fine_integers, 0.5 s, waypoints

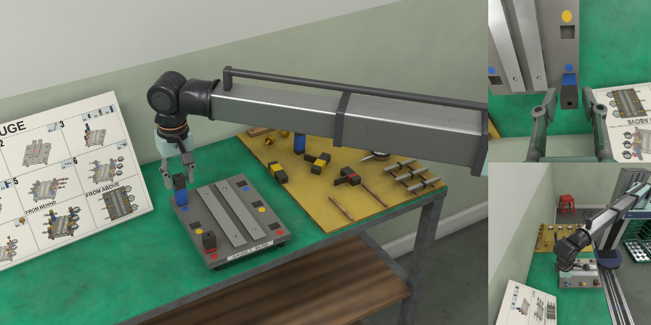R 702 -646 115, 0 -1 -100, 100 -2 0, 38. Base. Camera 1013 339 926, -35 -72 -60, -89 45 -3
70226,-64605,11549,22430,21930,-52,3792,0,0,0

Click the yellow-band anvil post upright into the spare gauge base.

67807,-64533,17117,19005,24389,-1313,3790,-22,5,-1
